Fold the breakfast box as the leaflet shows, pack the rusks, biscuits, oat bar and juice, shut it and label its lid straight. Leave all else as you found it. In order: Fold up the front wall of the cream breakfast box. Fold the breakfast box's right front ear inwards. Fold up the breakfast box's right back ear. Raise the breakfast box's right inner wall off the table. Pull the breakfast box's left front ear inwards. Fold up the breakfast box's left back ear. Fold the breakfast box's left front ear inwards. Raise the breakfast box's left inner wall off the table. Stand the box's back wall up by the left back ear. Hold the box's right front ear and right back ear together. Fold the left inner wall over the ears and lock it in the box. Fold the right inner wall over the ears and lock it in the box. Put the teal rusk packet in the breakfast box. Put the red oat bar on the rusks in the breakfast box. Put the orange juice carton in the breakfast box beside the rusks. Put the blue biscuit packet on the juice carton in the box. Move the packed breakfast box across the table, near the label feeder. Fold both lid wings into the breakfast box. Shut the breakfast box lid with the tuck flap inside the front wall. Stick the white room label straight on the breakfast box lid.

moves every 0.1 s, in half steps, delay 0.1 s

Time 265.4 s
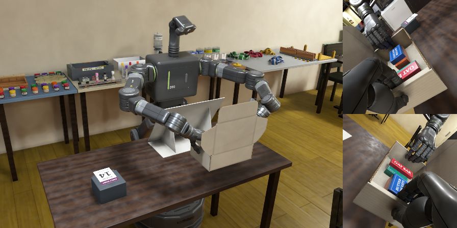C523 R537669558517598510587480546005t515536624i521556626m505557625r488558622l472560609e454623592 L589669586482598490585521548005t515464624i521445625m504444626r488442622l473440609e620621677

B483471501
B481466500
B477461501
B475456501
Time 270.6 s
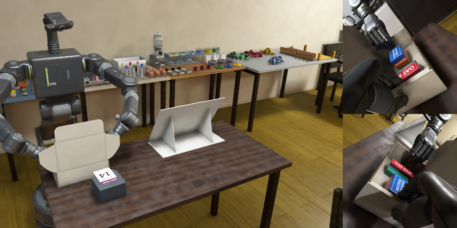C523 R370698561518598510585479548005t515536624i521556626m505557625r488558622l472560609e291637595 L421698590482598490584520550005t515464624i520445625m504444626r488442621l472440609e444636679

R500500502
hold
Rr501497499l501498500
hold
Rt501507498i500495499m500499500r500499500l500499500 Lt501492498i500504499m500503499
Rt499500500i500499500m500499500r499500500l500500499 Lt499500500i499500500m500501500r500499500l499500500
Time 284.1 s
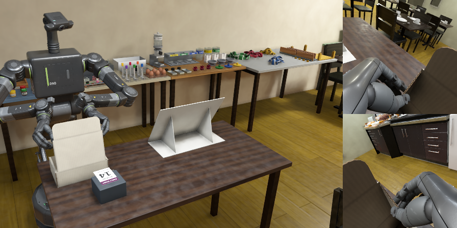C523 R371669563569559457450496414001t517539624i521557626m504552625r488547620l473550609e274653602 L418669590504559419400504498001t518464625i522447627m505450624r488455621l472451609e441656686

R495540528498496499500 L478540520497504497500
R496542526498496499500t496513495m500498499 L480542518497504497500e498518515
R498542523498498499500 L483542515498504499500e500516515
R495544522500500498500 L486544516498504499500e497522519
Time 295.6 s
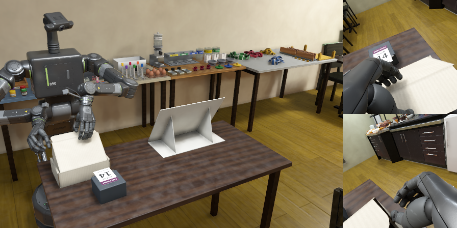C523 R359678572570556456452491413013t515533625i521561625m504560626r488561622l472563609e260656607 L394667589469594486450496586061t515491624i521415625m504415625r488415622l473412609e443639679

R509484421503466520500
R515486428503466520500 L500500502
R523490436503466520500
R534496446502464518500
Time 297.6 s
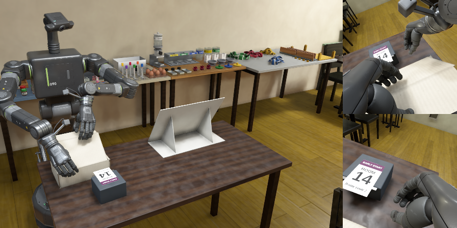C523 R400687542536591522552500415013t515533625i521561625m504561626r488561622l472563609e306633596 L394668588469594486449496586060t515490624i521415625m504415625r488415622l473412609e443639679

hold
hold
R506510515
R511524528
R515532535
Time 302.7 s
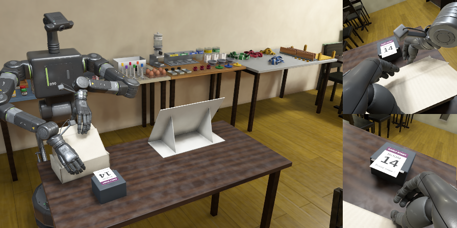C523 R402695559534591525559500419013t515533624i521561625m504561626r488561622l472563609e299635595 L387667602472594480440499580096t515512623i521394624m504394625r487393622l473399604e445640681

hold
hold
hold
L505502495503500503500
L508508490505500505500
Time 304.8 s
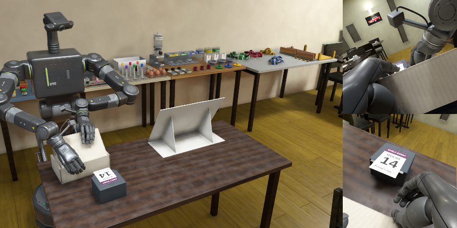C523 R402695559534591525559500419011t515535624i521561625m504561626r488561622l472563609e300635595 L395681591499582443448548571096t515511623i521394624m504394625r487393622l473399604e443652687

Ll499497498
Rt501491501 Lt501497501l499496498
Lt501498501
L503498497495500497500l499496498
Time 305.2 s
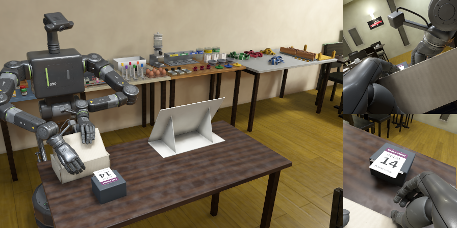C523 R402695559534591525559500419013t515533624i521561625m504561626r488561622l472563609e300635595 L395681590500581442449550570096t515511623i521394624m504394625r487393622l472397603e444652687

L506498490485502491500t502498500l499497498
L509500485478504485500
Rt501494501 L510500483475504482500l499500500
Rt501495501 L511498485475504482500l500502501
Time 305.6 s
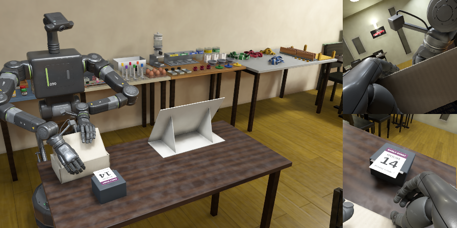C523 R402695559534591525559500419014t515531624i521561625m504561626r488561622l472563609e300635595 L397680588505575434454560565096t516511623i521394624m504394625r487393622l471393601e443653687

L510496483473502482500t501498501e492512502
L509496487478502487500
Rt501495501 L504498491t501497501
L501500496496500499500l501500500
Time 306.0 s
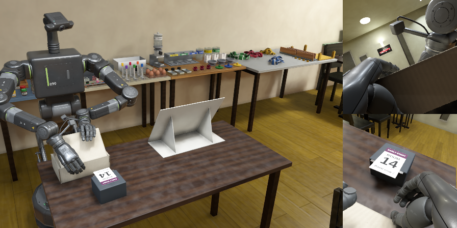C523 R402695559534591525559500419014t515532624i521561625m504561626r488561622l472563609e300635595 L398679586511563423462574556096t516511623i521394624m504394625r487393622l471395602e442655688

Lt501497500
Rt502495502
hold
Rt502496501 Lt500499500
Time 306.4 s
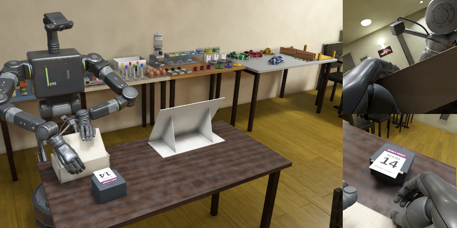C523 R402695559534591525559500419014t515532625i521561625m504561626r488561622l472563609e300635595 L398679585512563423462574555096t516509623i521394624m504394625r487393622l472395602e442656688

Lt500499501
hold
Rt501496501
L500502500505500505500t500498500
Rt500496501 L497504505516500513500
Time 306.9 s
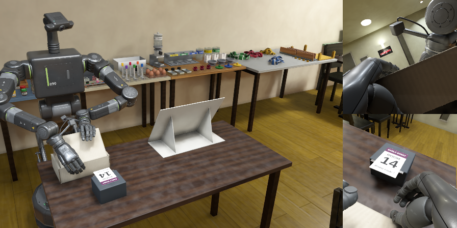C523 R402695559534591525559500419013t516533625i521561625m504561626r488561622l472563609e300635595 L398679585511563423462574555096t515510623i521394624m504394625r487393622l472395602e442656688

Rt500496500 L494506510525500518500l500498499
L491506513530500521500l500500501
L489502515531500523500e508476492
L485498520530500521500t501498501e508474492
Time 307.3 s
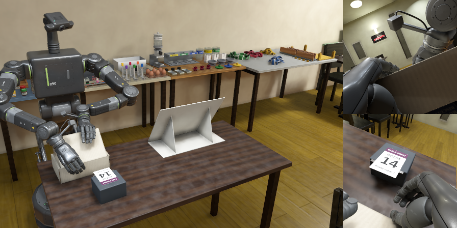C523 R402695559534591525559500419013t516533624i521561625m504561626r488561622l472563609e300635595 L397681588504576435455559567096t515509623i521394624m504394625r487393622l472395602e443654688

L482488525526500520500e508476492
L481482530523500517500
Rt499498501 L482476527518500512500t501498500
Rt499499501 L486474524515500509500t500499500l500498499
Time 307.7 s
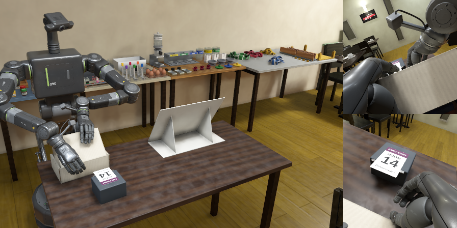C523 R402695559534591525559500419015t516531625i521561625m504561626r488561622l472563609e300635595 L393679593493586449448541575096t516509623i521394624m504394625r487393622l472397603e445650687

Rt499500500 L486470520513500509500
L488470518512500507500t499499500
Rt499501500 L489470515510500508500
Rt499501500 L491470513510500508500t499503500
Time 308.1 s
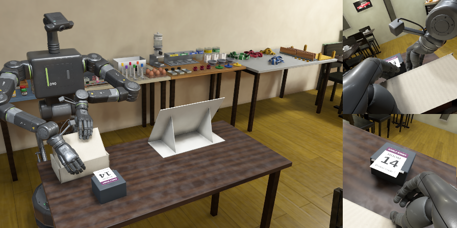C523 R402695559534591525559500419015t515531625i521561625m504561626r488561622l472563609e299635595 L390674597489589456447532578096t516508623i521394624m504394625r487393622l472395602e446646686

L493476512508500506500t499505500
Rt500501499 L496486507505500503500
hold
Rt500501500
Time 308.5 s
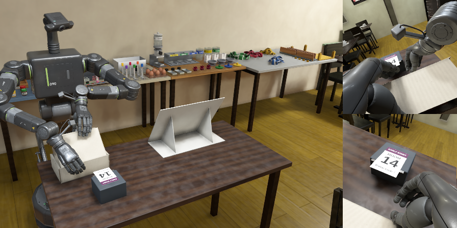C523 R402695559534591525559500419013t515532624i521561625m504561626r488561622l472563609e299635595 L389671599485591460445526580096t515512623i521394624m504394625r487393622l472395602e446644685

hold
Lt500496501i500502501m500503500r500503500l500502501
L497488505t500490501i500508501m500509500r500509500l500506503
L496480507t500486501i500511501m500512500r500511500l500508504e503484495
L494472510t500488501i500513500m500512500r500511500
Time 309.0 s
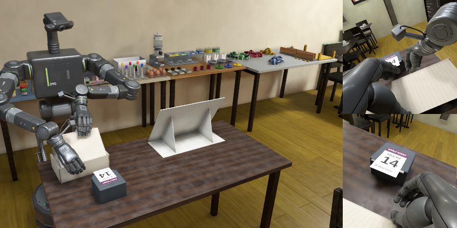C523 R402695559534591525559500419013t515533625i521561625m504561626r488561622l472563609e299635595 L389670599485591460445526580091t515507624i521401626m504400625r487400622l472400604e446644685

L496474509i500511500m500512500r500511500l500504502
Li500505500m500505500r500510500l500507503
Lt500498498i500505500m500505500r500504500l500509503
L500500500t500502500i500502500m500501500r500503500
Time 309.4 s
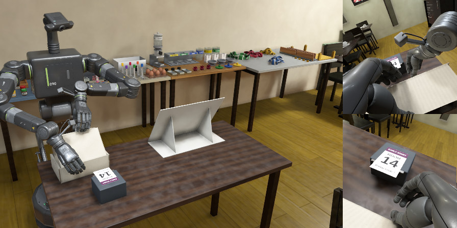C523 R402695559534591525559500419013t515533625i521561625m504561626r488561622l472563609e299635595 L388666600485591460445526580069t515496625i521412625m504412625r487413622l472408608e447641684

L502500500t501488500i500509500m500506500
L502500500t500497500i500501500m500502500
L502500501t500499499
L502500501t499502499
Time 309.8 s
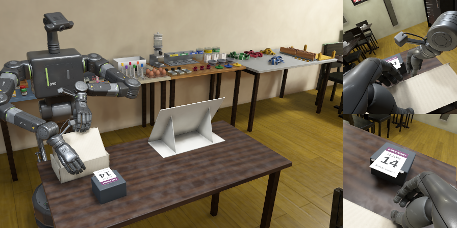C523 R402695559534591525559500419013t515533625i521561625m504561626r488561622l472563609e299635595 L389666600485591460445526580058t515490625i521417625m504416625r488415622l472413609e447641684

L502500500
L502500500500502500500t500499500
L502502500
L504512499490500492500
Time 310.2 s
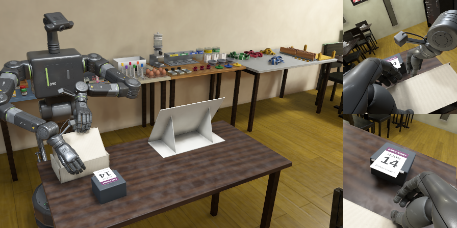C523 R402695559534591525559500419013t515533625i521561625m504561626r488561622l472563609e299635595 L389667599485591461446526580061t515491624i521415625m504416625r488415622l472413609e447641684

L503524497480500485500
L503530497473500482500
L505532495475500484500
L507530488e496518507
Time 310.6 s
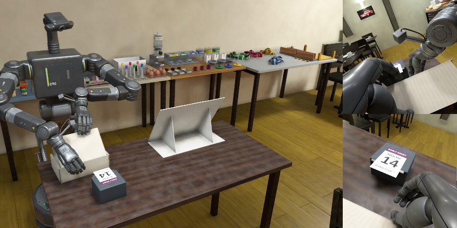C523 R402695559534591525559500419013t515533625i521561625m504561626r488561622l472563609e299635595 L390671598493586449449541576061t515491624i521415625m504416625r488415622l472413609e446645686

L512530481498500499500
L515526478510500508500
L515526480518500512500
L511514485513500509500
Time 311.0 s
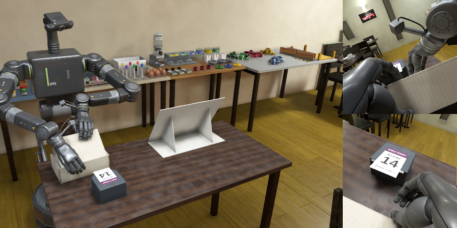C523 R402695559534591525559500419012t515533625i521561625m504561626r488561622l472563609e300635595 L393677594493586450449540576061t515492624i521415625m504416625r488415622l472413609e446648687

L505504495505500505500t499498500
hold
hold
Rt501498500 Lt499497500
L499502502495500495500t500499500r500505500l500504500
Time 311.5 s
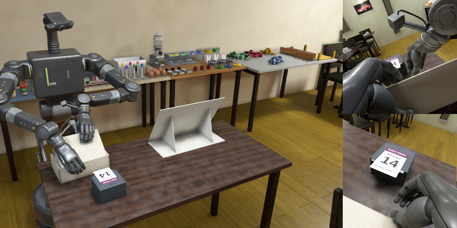C523 R402695559534591525559500419012t515534625i521561625m504561626r488561622l472563609e300635595 L393679593490588453448535578062t515493624i521415625m504415625r488415622l472413609e446647687

L495506505485500489500t500491500i500504500m500502500r500506500l500506500
L494512510478500485500r500501500
L492514510473502482500m500502500r500501499e495528512
L492518510478502485500t500492500i500503500m500503500l500502500e495524512
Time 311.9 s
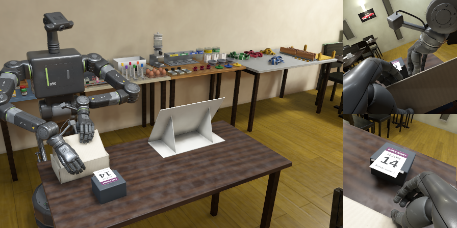C523 R402695559534591525559500419012t515534624i521561625m504561626r488561622l472563609e300635595 L393680594495584447450544575057t515489624i521418625m504417625r487417622l472419609e445650688

Rt500497500 L494520508482502488500i500503500m500504500r500501500l500503500
L494522508t500494500i500504500m500504500r500501500l500503500
L492522510500500500500t500494499m500504499l501500500
L494518510t500493499
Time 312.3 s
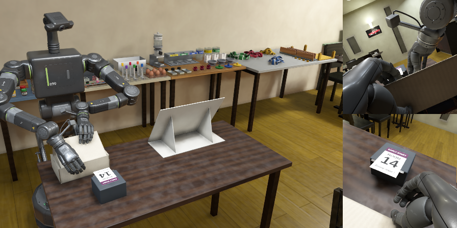C523 R402695559534591525559500419012t515534624i521561625m504561626r488561622l472563609e300635595 L392683595501577437455557569051t516486625i521421625m504418625r487417622l472421609e444654690

L495510505503500503500i500503500m500504500r500501500
Rt499497501
Lt500495500i500502500l499499500
Lt500497500i500501500
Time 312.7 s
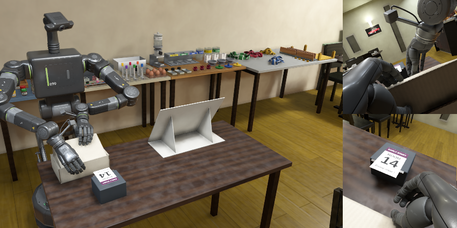C523 R402695559534591525559500419012t515534624i521561625m504561626r488561622l472563609e300635595 L392685596500578438454555570049t515485624i521422626m504419625r487417621l473420609e444656691

Rt499496501 L498500500504498501500t500498500m500502500l500499500
L495498503516496504500t500499500i500501500m500501500r500501500l501500500
L494494508527496508500t500499500i500499500m500499500r500499500
L492494510534496510500t500499500m500499500r500498500l500499500e499470473
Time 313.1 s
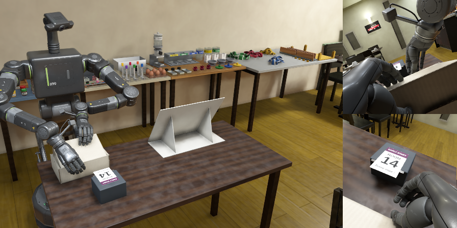C523 R402695559534591525559500419013t515532624i521561625m504561626r488561622l472563609e300635595 L391686596500582442452551572053t515488625i521422626m504418626r487417622l473419609e443655690

Rt500498501 L490496511538496511500t500499500i500498500m500499500r500498500l500498500
L492496508537498515500t500501500i500498500m500499500r500498500l500497500
Rt500502500 L495498505536498520500t500504500i500494500m500497500r500496500l500496500
L499500504535500522500t500504500i500495500r500497500l500496500
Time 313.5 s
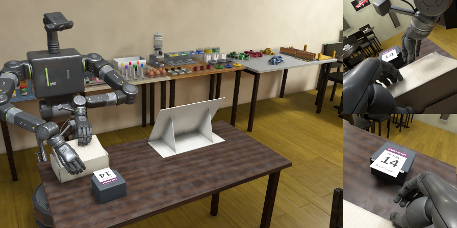C523 R402695559534591525559500419016t515530625i521561625m504561626r488561622l472563609e300635595 L389685599493593463448528581056t515488625i521419626m504414626r487414622l473416609e443650685

Rt500503499 L499502502535500522500r501500500
L500506502533500523500r500503500e499482488
L499512502530500521500l499499500
L499518504522500515500
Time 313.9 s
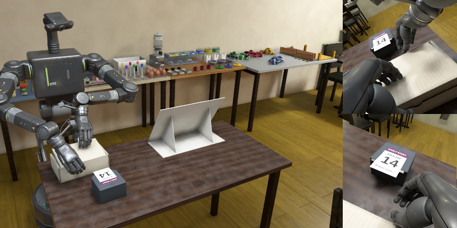C523 R402695559534591525559500419012t515533624i521561625m504561626r488561622l472563609e300635595 L389687600479597485445501584063t515491625i521415626m504411625r488413621l473413609e443647683

L497522505512500507500
L497516505505500503500r500502500
hold
L499502502m499501500
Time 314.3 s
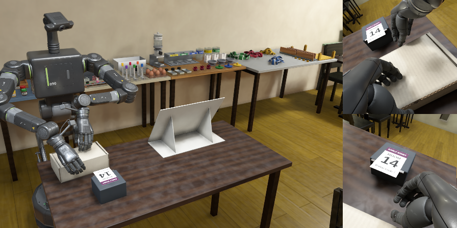C523 R402695559534591525559500419012t515533624i521561625m504561626r488561622l472563609e300635595 L388690600474596493446492584063t515491625i521415626m504411625r487414621l472412609e442647682

hold
Lm499502500
R501484498 L499492502m500502500
R504460491 L499472504
R493434481 L506448509
R467422475 L518430522m500501500r500499500e523464509
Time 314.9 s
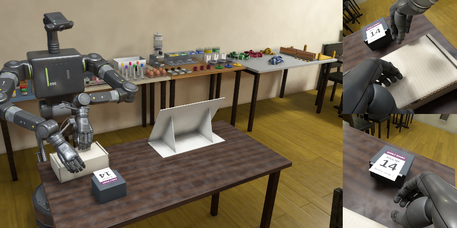C523 R403691558534591525559500419012t515533624i521561625m504561626r488561622l472563609e300634595 L388687600474596493446491583062t515491625i521415626m504413625r488415621l472412609e442646682

R446426475 L522432531m500502500e529464517
R443438477 L521442534e528470522
R457458484 L515462525m500501500
R480478493 L510482514
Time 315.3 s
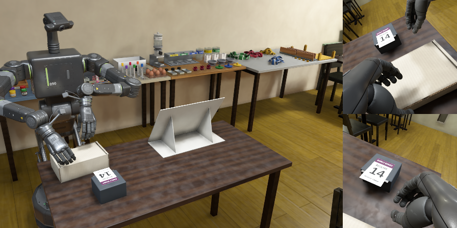C523 R393678553534591525559500419012t515533624i521561625m504561626r488561622l472563609e292628593 L392675606474596493445492583061t515491625i521415626m504415625r488414621l472412609e447640685

hold
hold
hold
B501500501
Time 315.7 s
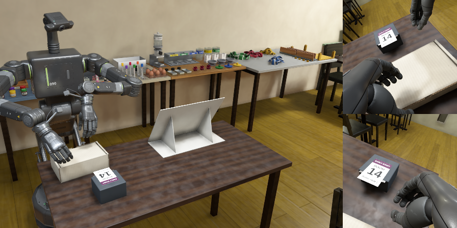C523 R392677552534591525559500419012t515533624i521561625m504561626r488561622l472563609e290627593 L393674607474596493446491583061t515491625i521415626m504415625r488414621l472412609e449639686

B506498509
B516495524
B528492542
B538491556
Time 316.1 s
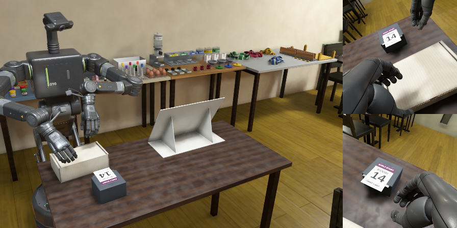C523 R400676552533591526563499422012t515533624i521561625m504561626r488561622l472563609e294627589 L398673606474596491442492581061t515491625i521415626m504415625r488414621l472412609e450639686

B545489566
R503502497 B547489569
B547489569
B542490562
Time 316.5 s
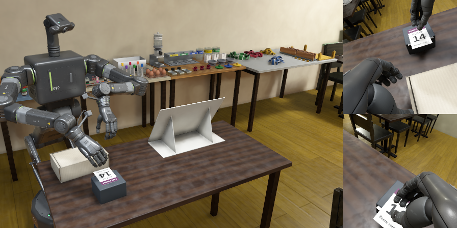C523 R434677548527591532576500435012t515533624i521561625m504561626r488561622l472563609e321627567 L423674601476596487428491569061t515491625i521415626m504415625r488414621l472412609e457639691

B534491551
B522494534
B510497516
hold
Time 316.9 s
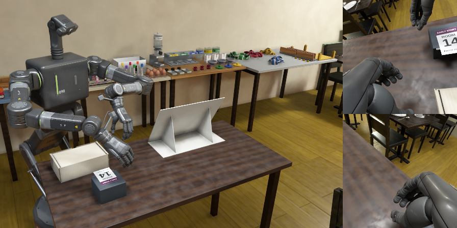C523 R459677550523591536584500446012t515533624i521561625m504561626r488561622l472563609e346626552 L440674601478596484419491558061t515491625i521415626m504415625r488414621l472412609e463639696

hold
hold
hold
hold
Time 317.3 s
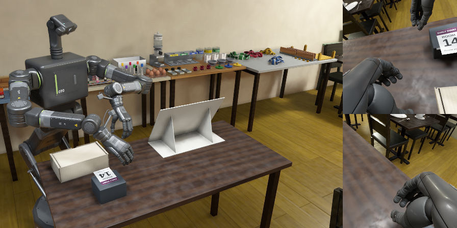C523 R457676551523591535584500446012t515533624i521561625m504561626r488561622l472563609e347626552 L439674603478596484419492559061t515491625i521415626m504415625r488414621l472412609e463639696

hold
hold
hold
R482482501496490491500t500495500i500504500m500504500r500505500l500504500
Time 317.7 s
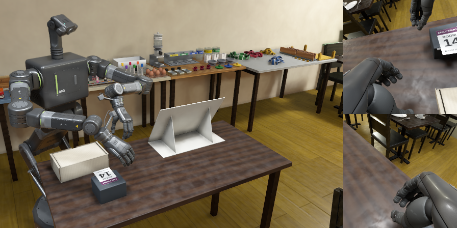C523 R458677551523591536584500446012t515533624i521561625m504561626r488561622l472563609e348627552 L440674602478596484419491559061t515491625i521415626m504415625r488414621l472412609e463639696

R466470496493482479500t500492500i500508500m500508500r500509500l500508500
R450464492489476472500
R447466493488474470500
R447474493488472470500
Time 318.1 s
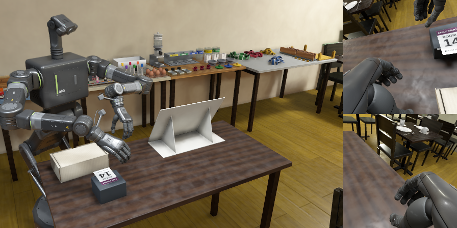C523 R452672550531589534589485457027t515526624i521568625m504568626r488569622l472571609e339628549 L440674602478596484419491559061t515491625i521415626m504415625r488414621l472412609e463639696

R449482494490472469500
R449490494490472469500
R449496494488472470500
R449504492488472470500
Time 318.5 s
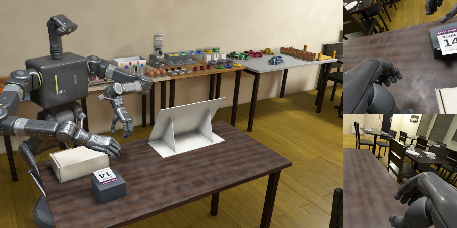C523 R442668548542584534590464475028t515525624i521569625m504568626r488570622l472571609e324634548 L439674602478596484419491559061t515491625i521415626m504415625r488414621l472412609e463639696

R450508492488472470500
R449510492488472470500
R449510494488472470500
R449512494488472470500
